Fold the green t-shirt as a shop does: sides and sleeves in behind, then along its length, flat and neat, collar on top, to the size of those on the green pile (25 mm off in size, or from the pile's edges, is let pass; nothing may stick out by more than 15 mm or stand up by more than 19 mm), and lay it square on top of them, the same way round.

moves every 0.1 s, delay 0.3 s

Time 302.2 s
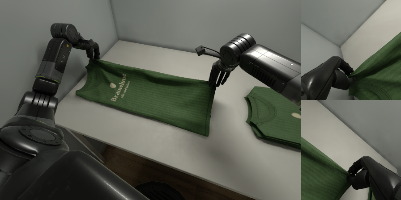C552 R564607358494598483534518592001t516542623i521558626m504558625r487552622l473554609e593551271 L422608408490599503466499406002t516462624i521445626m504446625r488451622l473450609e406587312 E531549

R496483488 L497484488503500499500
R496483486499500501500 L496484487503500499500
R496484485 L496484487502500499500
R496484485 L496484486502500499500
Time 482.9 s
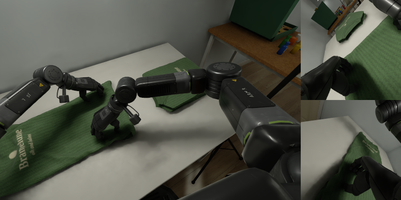C552 R460631312497600502414498450038t515522624i521574625m504575625r487572622l473574609e557572329 L433631358495599511414502449038t515478624i521425625m504425625r488428621l472426609e396577268 E480549

R501501498t500503500i500494499m500495500r500495500l500494500 Lt500496500i500505500m500504500r500505500l500505500
R501502499t500500501i500496500r500495500 L500503498t500499501m500504500r500505500l500505500
Rt500498501i500498500m500497500r500496500l500496500 Lt500502501i500502500m500502500r500504500
R501503499t500496502i500500501m500499501r500496500l500497500 L499504499t500505502i500501501r500504500l500504500
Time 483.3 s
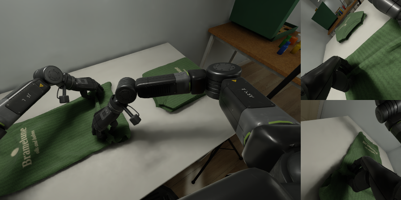C552 R460632312496600502414498450010t516541620i521564624m504568624r487568622l473570609e558572328 L434631358496599511414502449010t516459620i521436623m504432624r488432621l472430609e396577268 E480549

Rt499494503i500501501l500497500 Lt499506502i500500501m500501501r500503500l500503500
Rt499494503m500500501 Lt499506502i500499501m500500501
Rr500498500l500498500 L499505499t499505502r500502500
Rt500495502l500498500 Lt499504502l500501500
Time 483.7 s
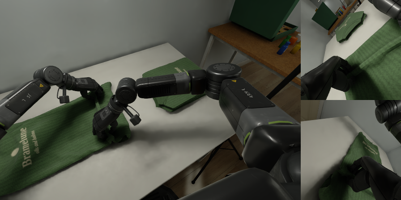C552 R460632312496600502414497450010t516539621i521563624m504565624r487563622l473566609e557572329 L434632358496599512414502449010t516461621i521437624m504434624r488436621l473434609e396577268 E480549

Rl500499500 Lt500500501i500501500m500501500
R502504500t500494502r500501500l500501500 L499505498t500499500r500501500l500501500
Rt499492502i500502501r500504500l500504500 Lr500501500l500501500
Rl500505500 L499504499t500501500m500501500l500501500
R502503500t499496502i500498501m500496501r500499500l499500500 Lt500496499i500503500m500502500r500501500
Rt500504499i500498500m500499500r500497500l500497500 Lt501487496i500508499m500505499
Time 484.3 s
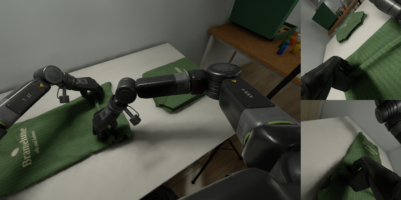C552 R460631312496600502414497450012t516537623i521563624m504565625r487561622l473563609e557572329 L434631358496599512414502449012t515464623i520437624m504435625r488439621l472437609e396577268 E480549

Rt502515495i500493497m500496498r500496500l500495500 Lt502481493i500511497m500506498
Rt502521492i500489496m500494497r500496500l500495500 L499505498t502483493i500511497m500506498r500501500l500501500
Rt502516494i500491497l500497500 Lr500502500l500502500
Rt502514495 L499504498t501489496i500508498
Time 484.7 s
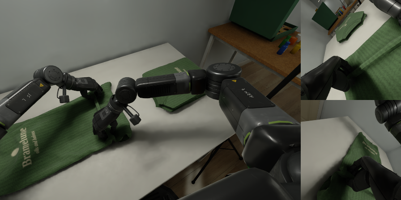C552 R460631312496600502414498450011t515537623i521562625m504563625r487562622l472564609e557572329 L434631358496599511414502449006t516459622i520439624m504438624r488440621l472438609e396577268 E480549

R501503499t502512495m500497499 Lt501492497i500507498m500503499r500502500l500502500
Rt502510496i499493498 Lt500495498i500506498r500502500
Rt502515494i499490497m500496499 Lt501488495i500510497m500505499l500502500
Rt502516493i499489497m500495499 Lt501485493i499512496
Rr500499500l500499500 L499505498t501484493
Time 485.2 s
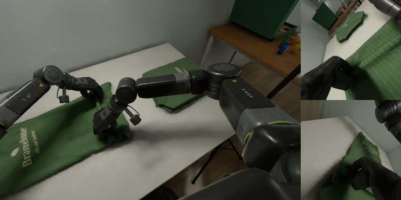C552 R460632312496600502414497450003t515542622i521560624m504561624r487559622l472560609e557572329 L434631358496599512414503449003t516458622i521440625m504440624r487443622l472441609e396577268 E480549

Rt503517492i500489496r500498500 Lm501505498r500501500
Ri500488496m500494498l500498500 Li500512496
Lt502484493
Lr500501500
Rt503518492 Lm500506498
Rr500499499 Lt501483493
Ll500501500
Rr500498500 Lr500501500
L499504498i500513496
R501501499 L499502498
R501499499 L499500498r500502499
R501494499500500499500 L500496498t501482492i499514495m500507497l500501500
R501490499 L500491498
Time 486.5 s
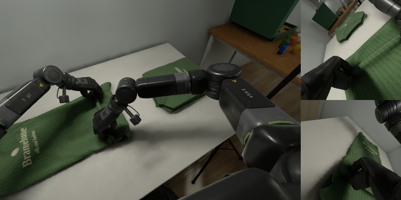C552 R460631312496600502414497450003t515542622i521560625m504560624r487557622l472558609e557572329 L433631358496599512414503449002t516457622i521440625m504440625r487444622l472443609e396577268 E480549

R500484499i499488496 L500485498r500501500
R500481499 L499481498
R499479498500500499500l500499500 L499479498500501501500
R499480497t503518492m501494498 L498479498
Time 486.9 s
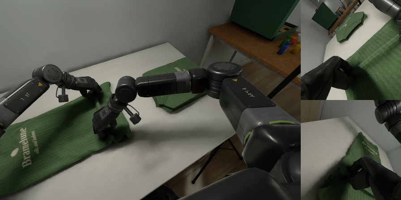C552 R460629311497600501414498449002t515543622i521559625m504559624r487556622l472558609e558570329 L434629357496599511414502449002t517457622i521440625m504441625r487445621l472444609e395575267 E480549

R497479497 L498479498
R495479497501500499500 L496479496
R493478495t503519492 L494478495r500501500
R492478494r500499499 L492478494499500501500
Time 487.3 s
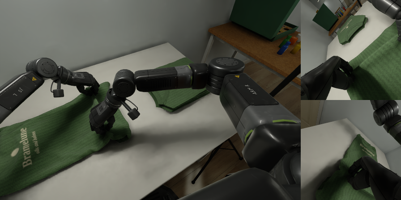C552 R460621311498600502414499449002t515542622i521559625m504559625r487556622l472557609e557567330 L433621357495599511413501450002t517457622i521440625m504441625r487445622l472444609e393572267 E480549

R490478493e489486503 L491478494
R489479493i499487495r500498499l500499500 L490477494
R490480493 L490480494
R491483494500500499500 L491483494
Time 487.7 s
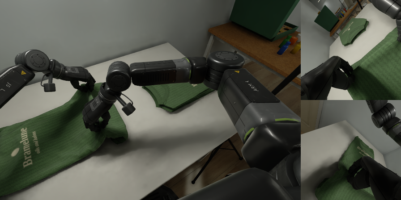C552 R457613309499600503414500449002t515543622i521559625m504559625r487556622l472557609e553562331 L430613355494599510413500450002t517457622i521440625m504441625r487446622l472444609e390567266 E480549

R493487495 L494487495
R495491496 L496490496
Rt503519491
R500497499 L500497499
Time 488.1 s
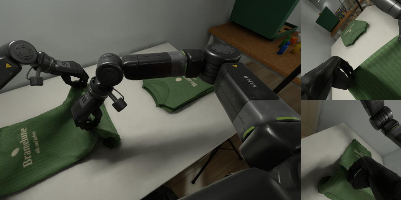C552 R453605307499600503414501449002t515543622i521559625m504559625r487555621l472556609e549557331 L426605353494599510413500450002t517457622i521440625m504441625r487446622l472444609e388564264 E480549

hold
hold
hold
hold
hold
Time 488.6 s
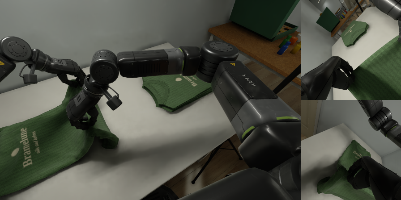C552 R451604306499600502414501449002t515543622i521559625m504559625r487555621l472556609e548557331 L425604352494599510413500450002t517457622i521440625m504441625r487446622l472444609e387564264 E480549

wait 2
R496497497500500501500 L496497496500500501500
R491496494 L491495493
R488494491500500502500 L487493492499499501500
R488494491 L488493492499500501500
R488494491500500502500 L488493492
R488494492 L488494492500500501500
R488494492500501502500 L488494492499499501500
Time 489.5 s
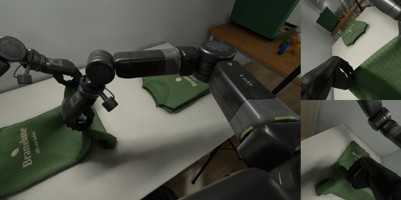C552 R448602304498600502414499449002t515543622i521559625m504559625r487555621l472556609e544557331 L421602350493599509414499450002t517458622i521440625m504441625r487446622l472444609e385563261 E480549

R489494492 L489495492
R494496494 L494496495499500501500
hold
L501498499
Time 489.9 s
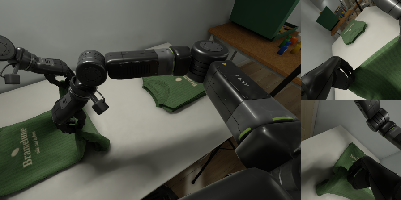C552 R442600301496600502413498450002t515543622i521559625m504559625r487555621l472556609e539556331 L416600347492599509414497449002t517458622i521440625m504441625r487446622l472444609e382562258 E480549

hold
hold
hold
hold
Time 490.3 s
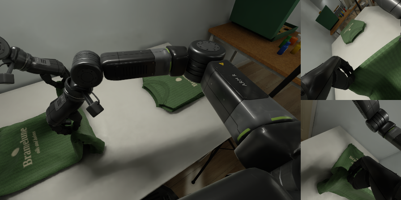C552 R441600300496600502413497450002t515543622i521559625m504559625r487555621l472556609e538556331 L414600346491599508414496449002t517458622i521440625m504441625r487446622l472444609e382561258 E480549

hold
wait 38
R500490499 L500490499501500500500
R498481498499499500500 L499481498
R497476497e495486500 L498475497
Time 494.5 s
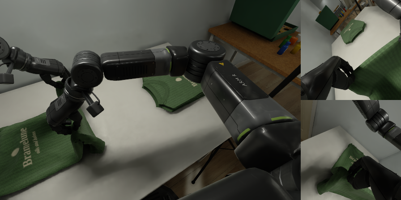C552 R441600300496600502413497450002t515543622i521559625m504559625r487555621l472556609e538556331 L414600346491599508414496449002t517458622i521440625m504441625r487446622l472444609e382561258 E480549

R498476497 L498476497
R498476497 L498476497
R498478498 L498478497
R499486498 L500485498
